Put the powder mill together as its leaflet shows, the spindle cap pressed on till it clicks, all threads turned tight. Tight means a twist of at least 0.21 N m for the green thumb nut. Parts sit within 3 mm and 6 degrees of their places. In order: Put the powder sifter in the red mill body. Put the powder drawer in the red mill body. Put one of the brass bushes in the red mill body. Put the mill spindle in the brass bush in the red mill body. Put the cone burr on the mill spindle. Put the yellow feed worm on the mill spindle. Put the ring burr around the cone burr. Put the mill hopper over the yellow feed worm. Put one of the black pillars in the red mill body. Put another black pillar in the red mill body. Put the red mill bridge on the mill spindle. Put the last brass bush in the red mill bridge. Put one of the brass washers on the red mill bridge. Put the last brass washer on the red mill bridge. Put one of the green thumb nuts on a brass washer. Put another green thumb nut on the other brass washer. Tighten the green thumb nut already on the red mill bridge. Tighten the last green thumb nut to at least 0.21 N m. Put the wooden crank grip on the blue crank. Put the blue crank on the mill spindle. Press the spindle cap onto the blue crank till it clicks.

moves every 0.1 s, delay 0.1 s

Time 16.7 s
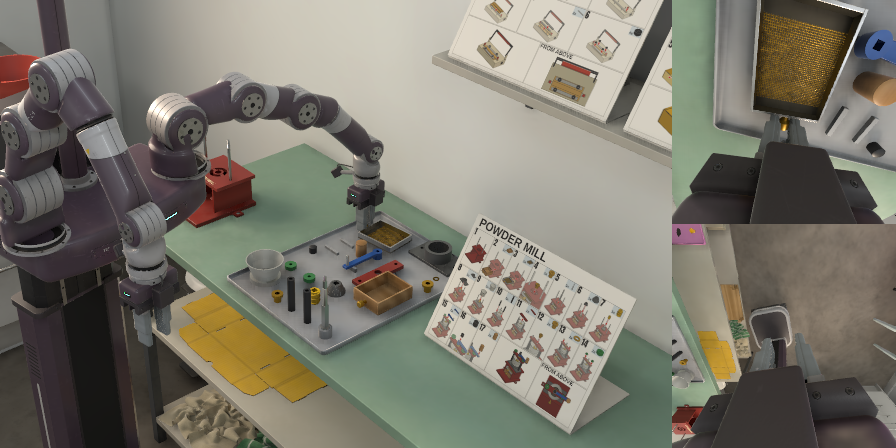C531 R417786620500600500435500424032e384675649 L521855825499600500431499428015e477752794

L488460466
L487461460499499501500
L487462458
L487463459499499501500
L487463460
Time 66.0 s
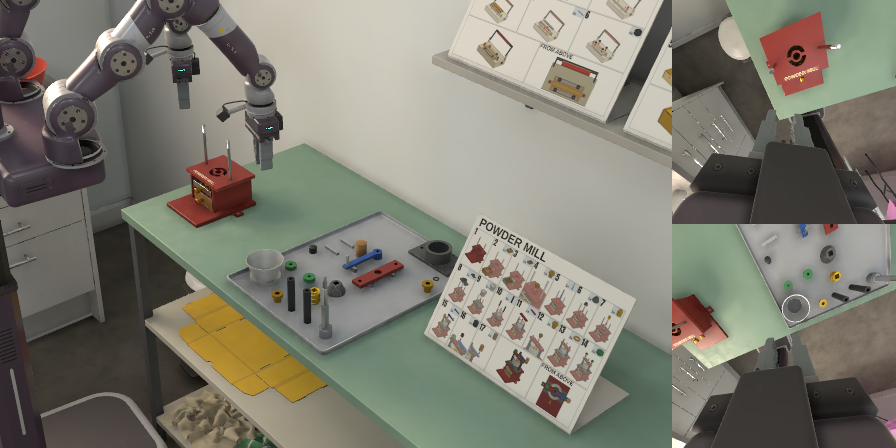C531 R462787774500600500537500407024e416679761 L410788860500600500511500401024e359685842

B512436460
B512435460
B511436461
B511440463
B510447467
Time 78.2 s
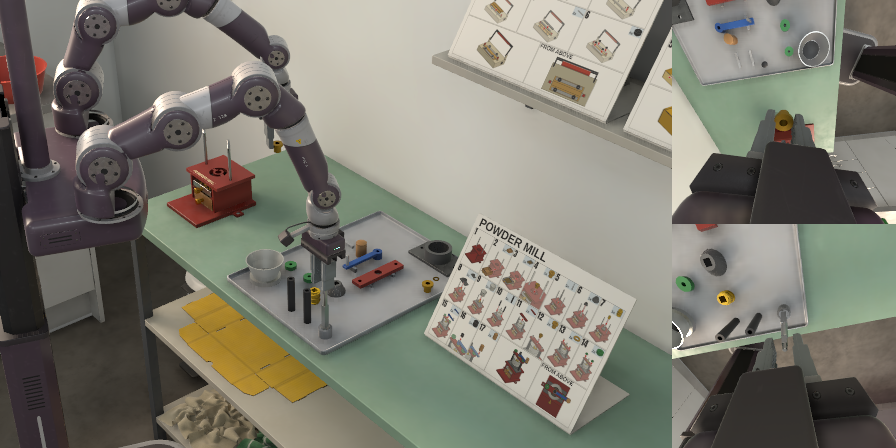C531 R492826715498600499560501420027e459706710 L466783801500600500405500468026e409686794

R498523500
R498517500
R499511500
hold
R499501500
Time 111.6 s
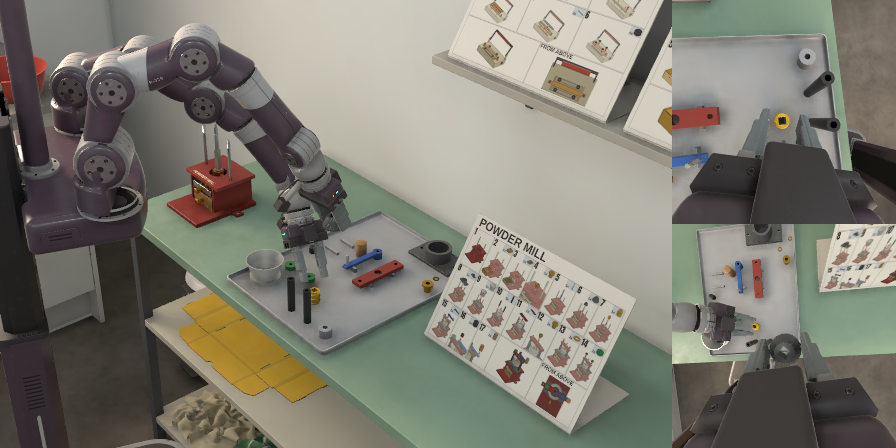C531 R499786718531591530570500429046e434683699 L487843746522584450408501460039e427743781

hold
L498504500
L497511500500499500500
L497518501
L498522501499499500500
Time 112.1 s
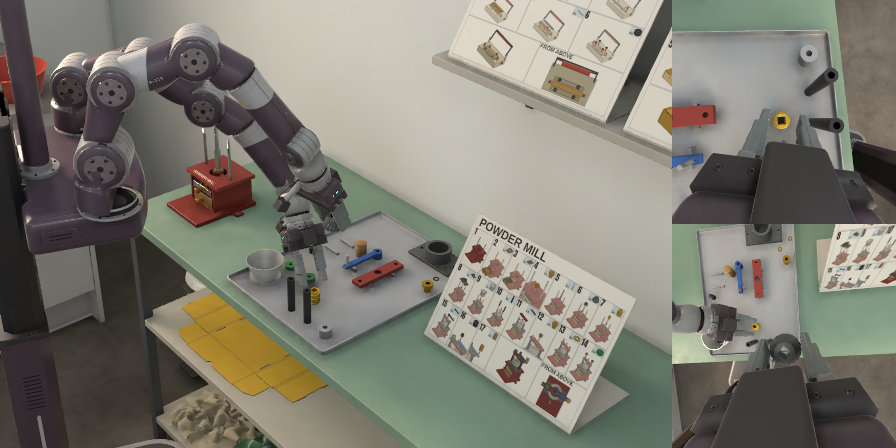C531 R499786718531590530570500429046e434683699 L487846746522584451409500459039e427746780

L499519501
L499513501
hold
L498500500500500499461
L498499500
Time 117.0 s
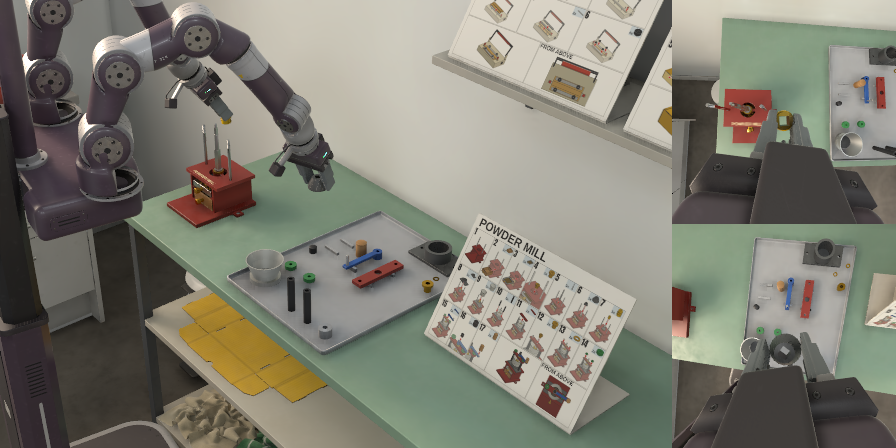C531 R491786767522590537585501447046e431683737 L430782845546584530552502415021e371673819

B512534549
L493500507 B510527539
B506515521
hold
hold
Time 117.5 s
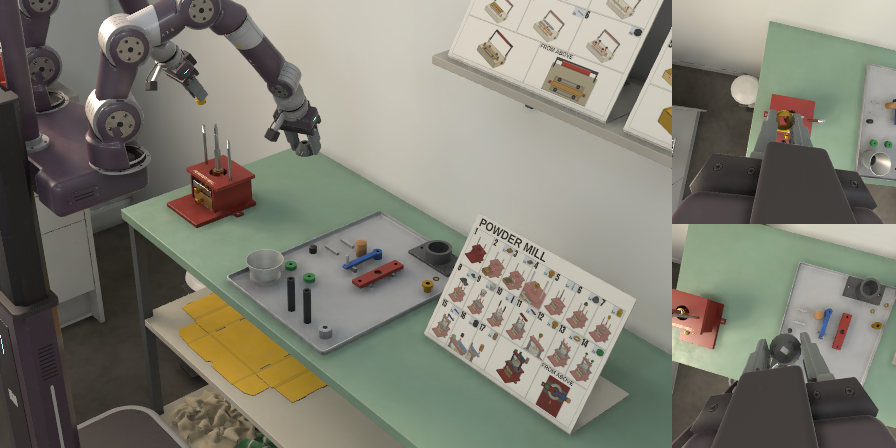C531 R483785799519591537590499457046e429682757 L414783871544584533561499421021e360673833

hold
hold
hold
hold
hold
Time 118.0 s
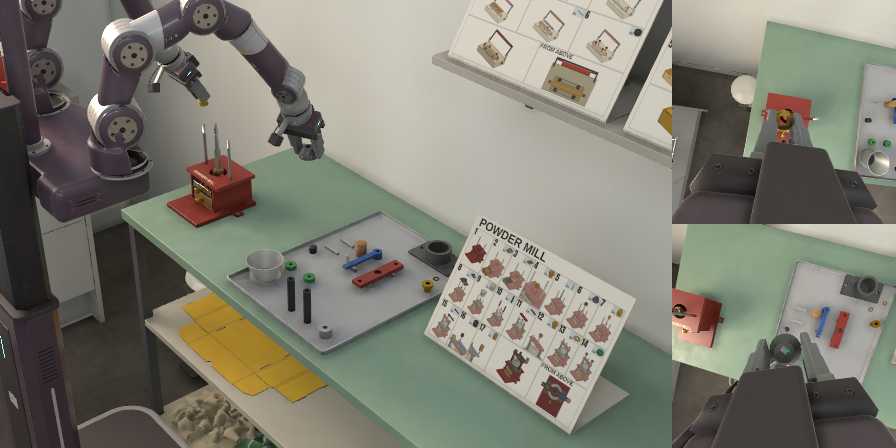C531 R484786798519591538590500457046e429683758 L415783870543584533561500421021e360673833

hold
hold
hold
R494499506500499500500 L495500505
R487500513500497499500 L490500511
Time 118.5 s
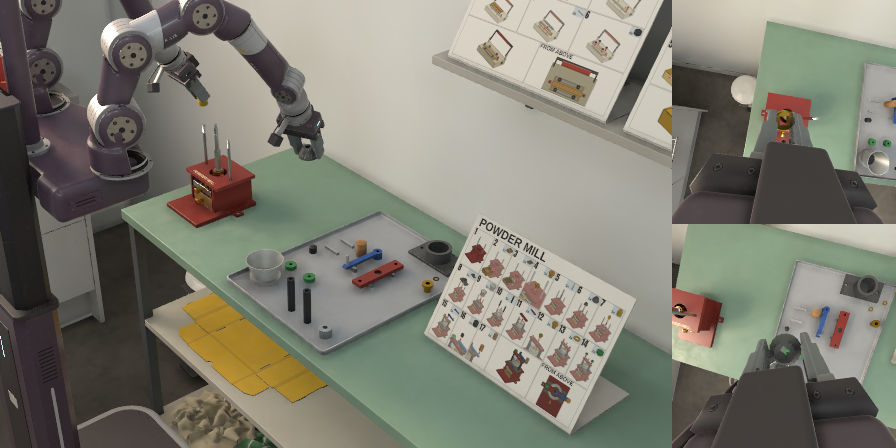C531 R484786797518591538590500457046e429683757 L415782868543584534561500421021e360673833

R478501523500494499500 L483499519
R471502530500493500500 L476499526
R465504536500491500500 L470499533
R463504539500490500500 L468499537500500500500
R462504540501490500500 L467500538
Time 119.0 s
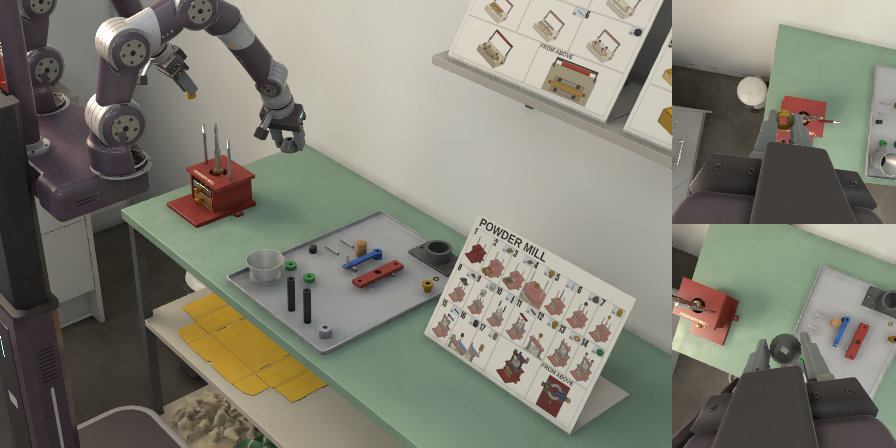C531 R469788814514591540595499470046e424683766 L403782884544584533561499421021e353674841

R461505540501490501500 L469499537
R461504541501489501500 L473499531
R462503540501490500500 L479498524
R462503539501490500500 L485498517
R462504539500490501500 L490498510
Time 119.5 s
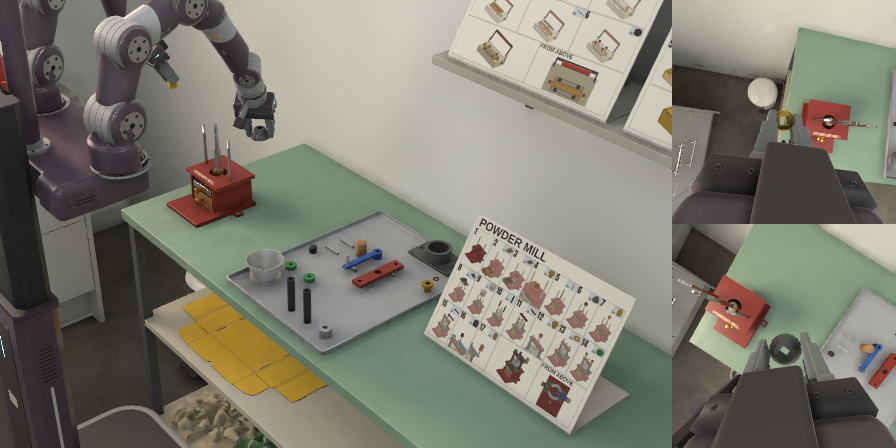C531 R451791834507591542599499486046e418685775 L391783899543584533561500421021e349673851

R462504539500489501500 L495499504
R463504540501489500500
R462504540501490500500
R463504539501490500500
R468503533501491501500
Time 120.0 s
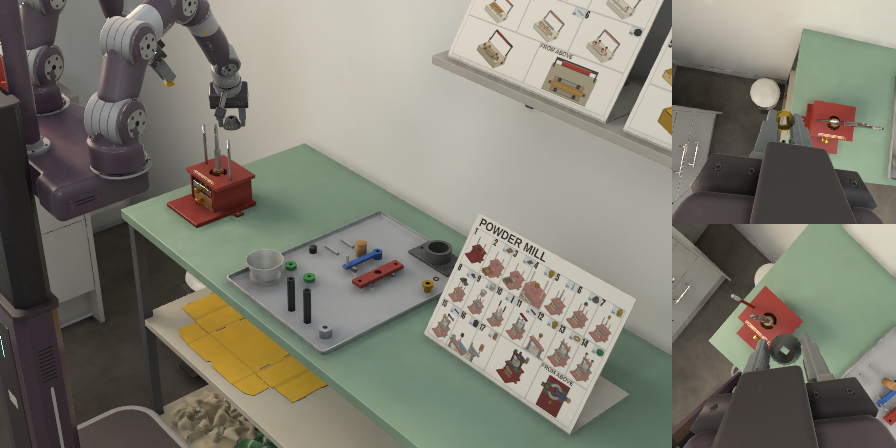C531 R430795857498591541600499506046e410691791 L390783901543584533561500421021e348673852

R473502527501493501500
R481500519501495500500
R488500511501497500500
R495499505
hold
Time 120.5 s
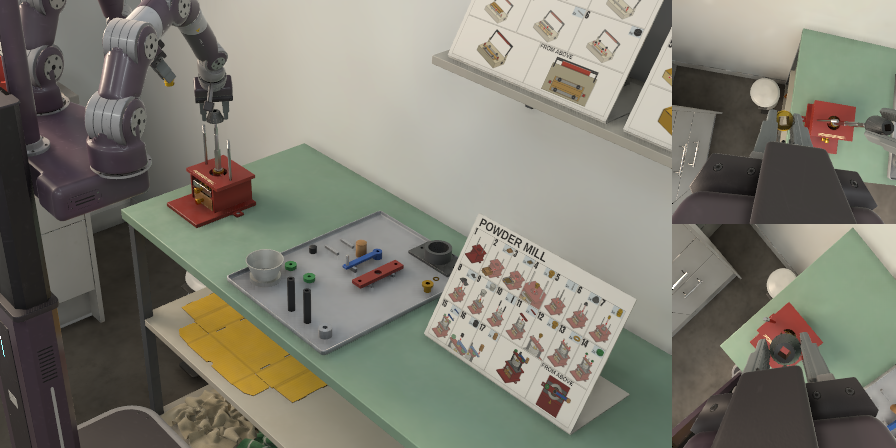C531 R421796867494591542599500514046e407694797 L390783901543584533561500421021e348673852

hold
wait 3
R501498497 L501499498
hold
hold
hold
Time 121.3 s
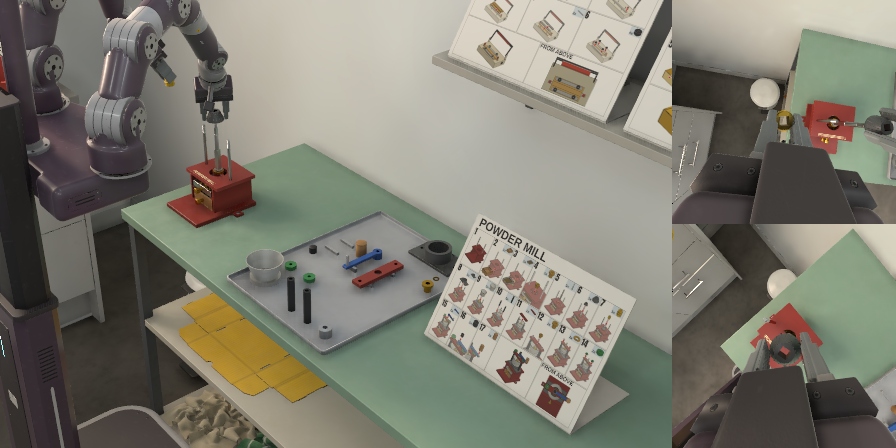C531 R422796867494591542599500514046e407694797 L390783901543584533561500421021e348673852

L500498498
hold
L500499498
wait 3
R500504499500499500500
R499509500500498500500
R499515499
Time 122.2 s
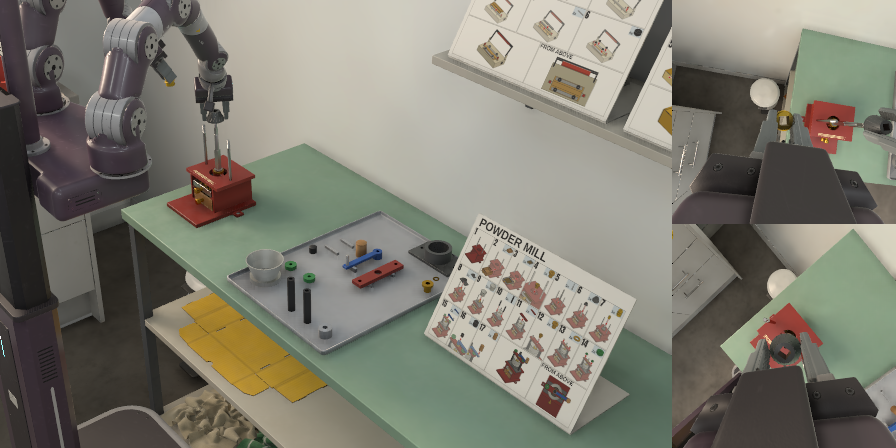C531 R422797867494591541599500515046e408696798 L390783901543584533561500421021e348673852

R500518499
R500516498
R500509498
R500503498
hold
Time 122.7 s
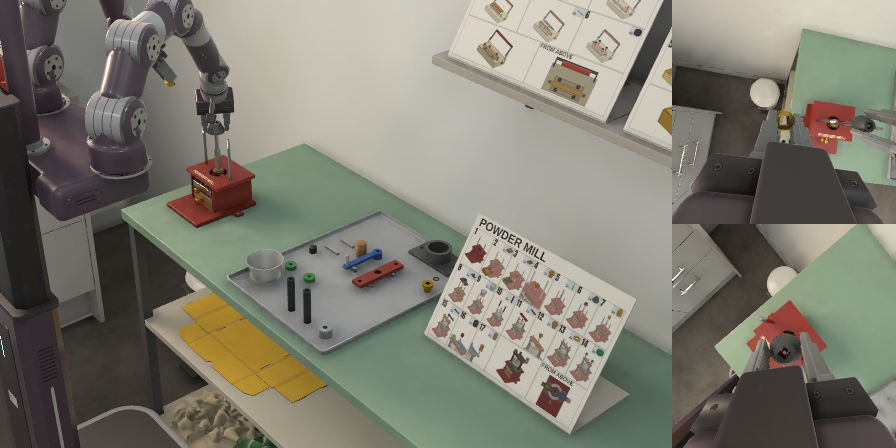C531 R422805867494591542599500516046e408701800 L390783901543584533561500421021e348673852

hold
hold
R500500499
R500501498
R500502498
R500503498
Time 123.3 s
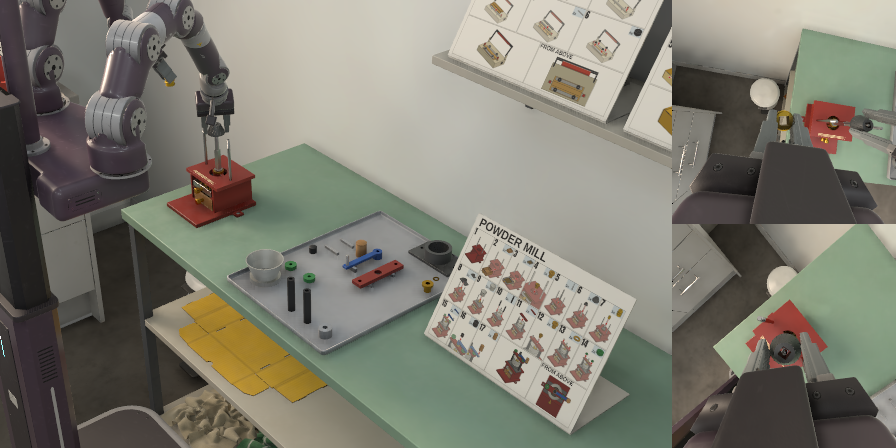C531 R422806867494591542599500516046e408702800 L390783901543584533561500421021e348673852

R499504498
R499504499
R500504499
R500504498
R500504498
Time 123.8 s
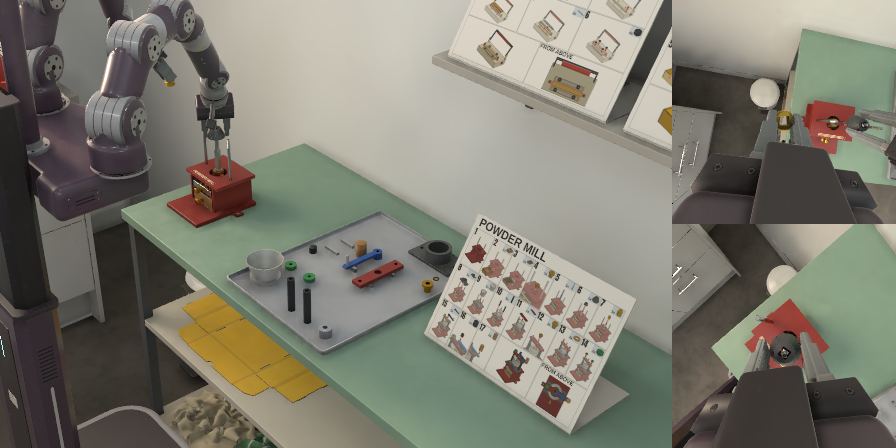C531 R422809868494591542599500516046e409704801 L390783901543584533561500421021e348673852

R500503498
R500504498
R500504498
R500504498
R500504499
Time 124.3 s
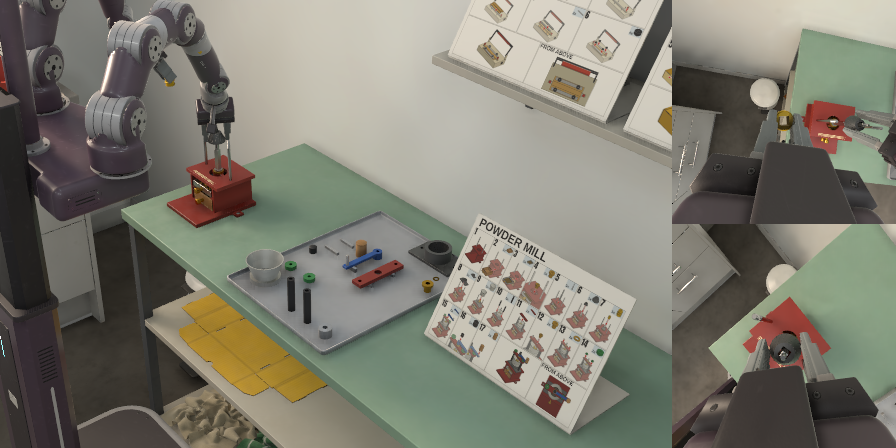C531 R422812867493591542599500516046e409706801 L390783901543584533561500421021e348673852

R500503499499500500500
R499503499
R499503499499500500500
R500503500499500500500
R500503499498500500500
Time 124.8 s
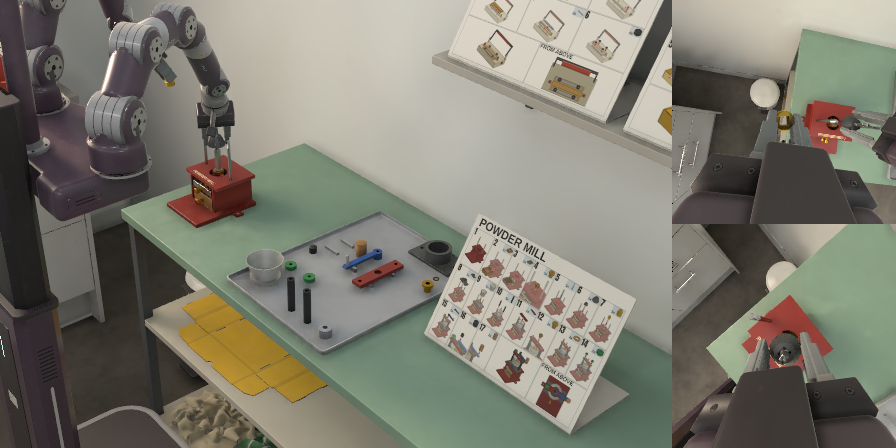C531 R422814868493591540599500516046e409708802 L390783901543584533561500421021e348673852

R500503499498500499500
R499503499498500499500
R499503499
R500503499499500500500
R500503499
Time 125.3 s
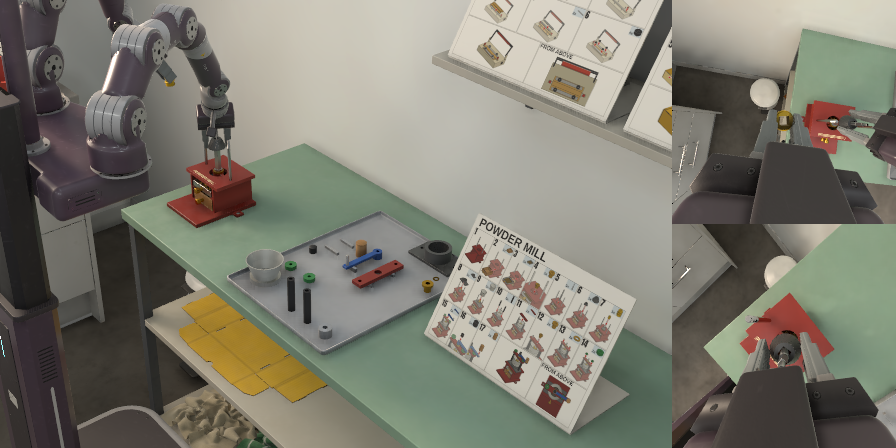C531 R421817868494593537599500516046e409710805 L390783901543584533561500421021e348673852

R500502498
R500501497
R500501497
R500501497
R500501497
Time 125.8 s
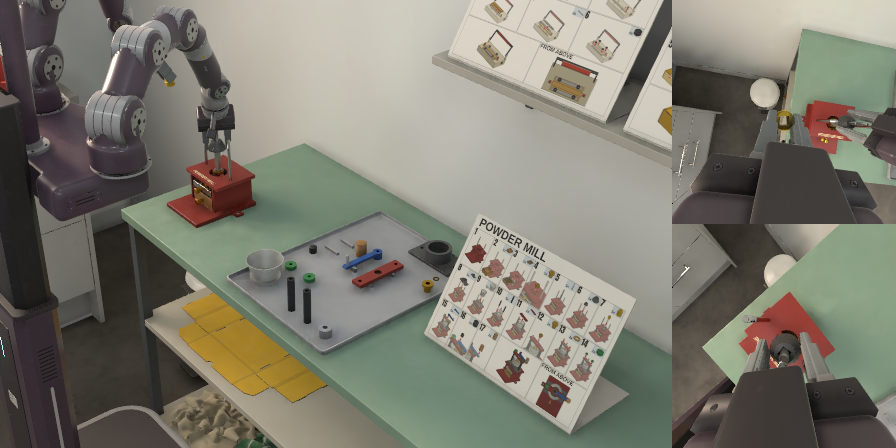C531 R421818868494593536599500516046e409711805 L390783901543584533561500421021e348673852

hold
R500499497
R500499498501500500500
R500501498503500501500
R500502499504500501500
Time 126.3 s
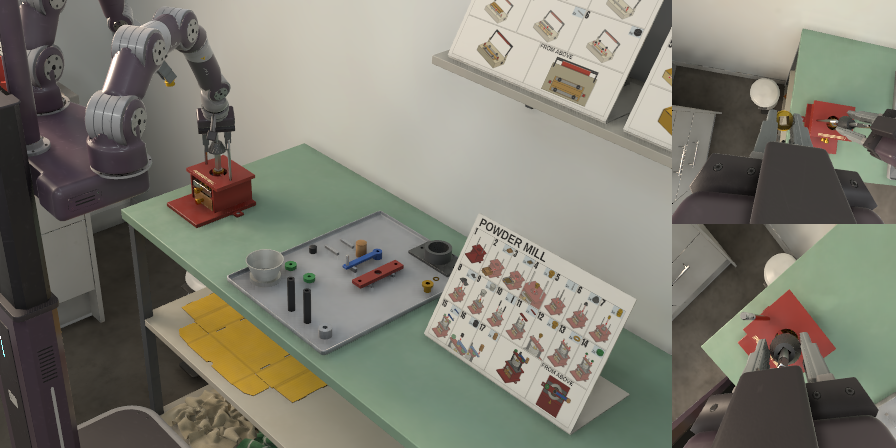C531 R422819867494593537599500516046e409712805 L390783901543584533561500421021e348673852

R500503499504500500500
R500503498503500500500
hold
hold
hold
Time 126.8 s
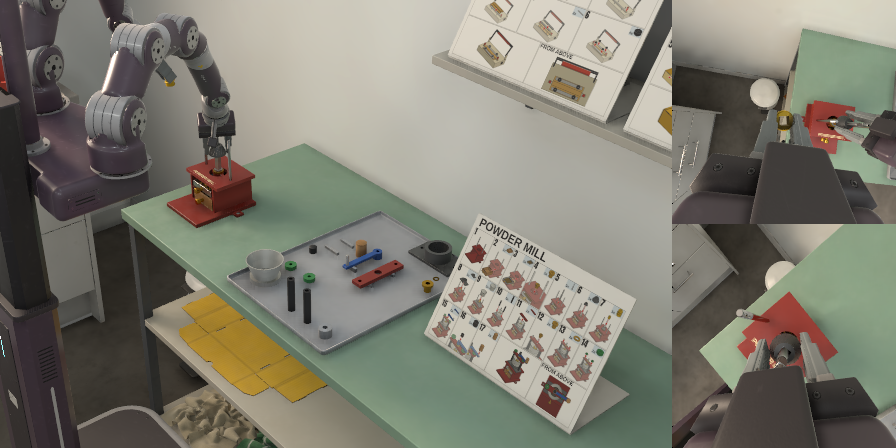C531 R422821868493591542599500516046e409715803 L390783901543584533561500421021e348673852

R499499498
hold
R499498498
R500498498500500500510
R500499498500500500508
hold
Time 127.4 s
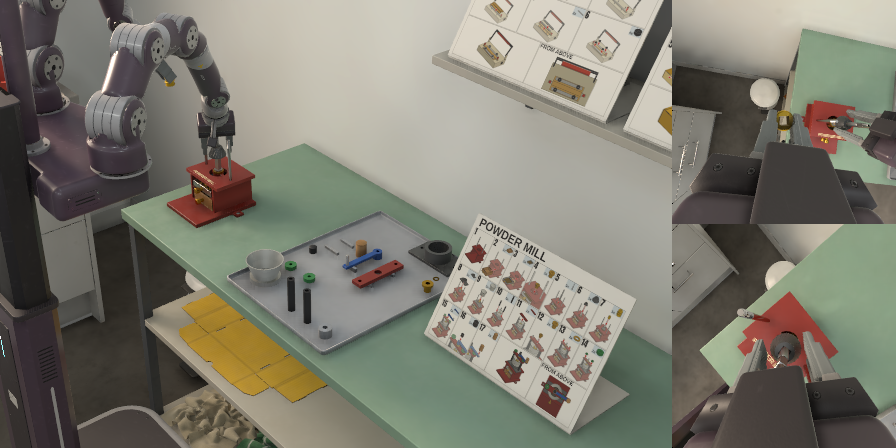C531 R422821867493591542599500516054e409714803 L390783901543584533561500421021e348673852

hold
R500498498
R500492498
R500483498
R500469498
R502458496499501500500
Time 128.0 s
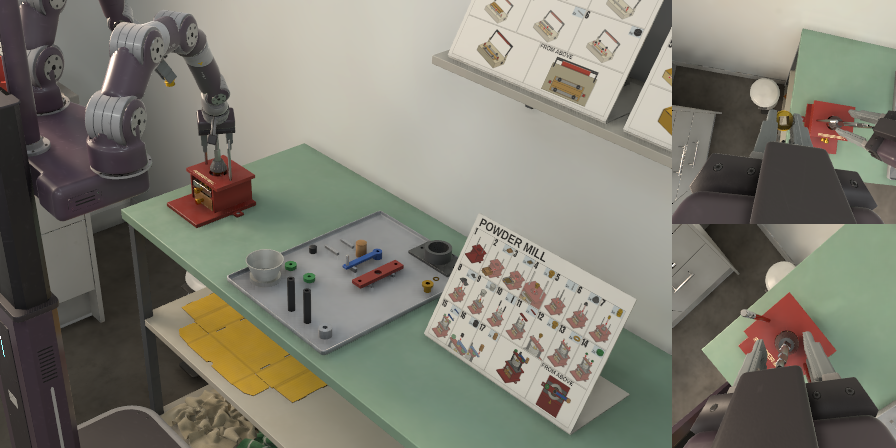C531 R422816867493591542599500516054e409708801 L390783901543584533561500421021e348673852

R509453489497506500500
R518455480494512500500 L500499497
R528466469490518500500 L505500493
R535476461488523500500 L512502487
R539485457487526501500 L521505477500499500500
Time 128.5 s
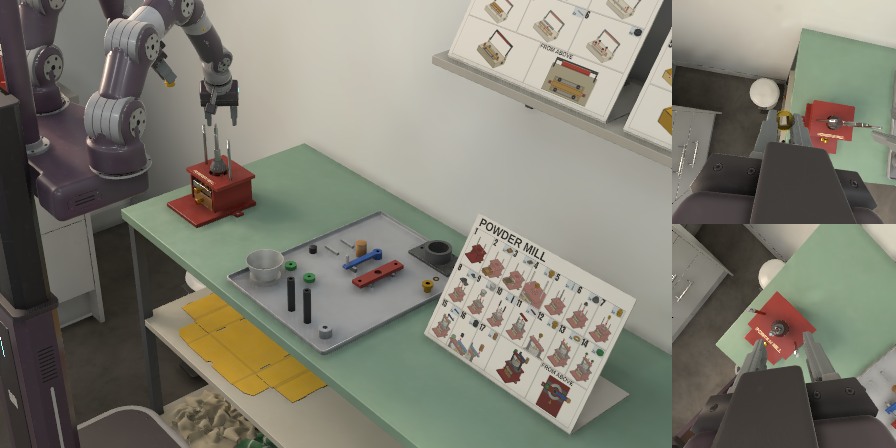C531 R430795858501594533600501496054e411689794 L391783899543584533561500421021e349674851

R540489455486528503500 L529507468
R539490454486527504500 L533508463500499500500
R537490454487527504500 L536509459500499500500
R532491460489524504500 L537509458500499500500
R527492467490520505500 L537509459500499499500
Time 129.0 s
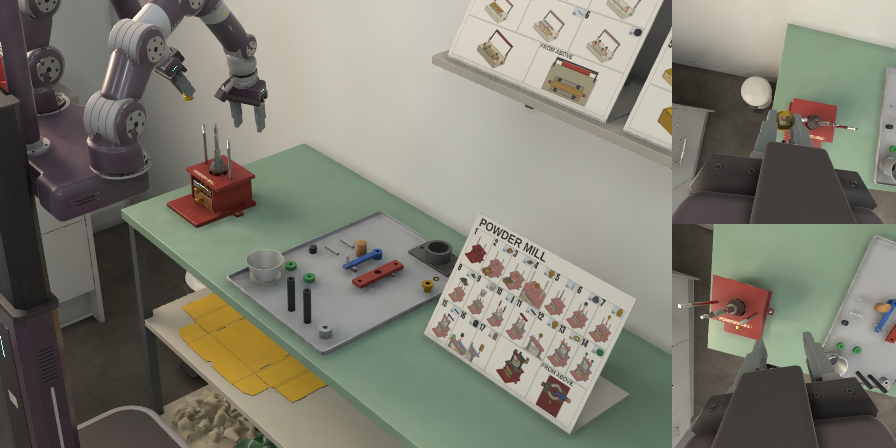C531 R450789835504599509586501450054e419685787 L408787882542584535563501423021e359679839

R519494477493514504500 L533508464500499499500
R512497485496509502500 L527507470
R505498492 L519504478
R500498497499501500500 L511501486
L505500493500500500500
